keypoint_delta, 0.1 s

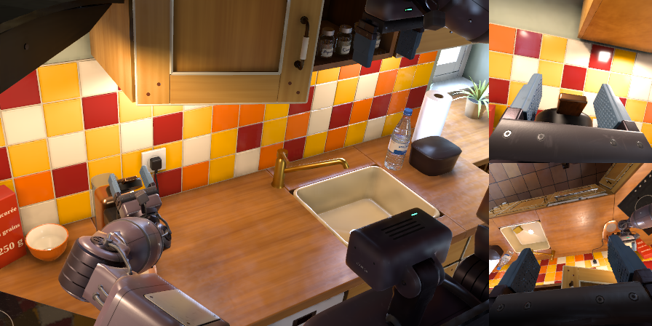R 275 335 888, 0 100 0, -86 0 -51, 94. L -226 783 1089, -45 -54 71, 85 -1 53, 72. Camera 1154, 5 55 83, 100 -8 0

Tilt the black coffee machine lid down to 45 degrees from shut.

R500500500 L504505494
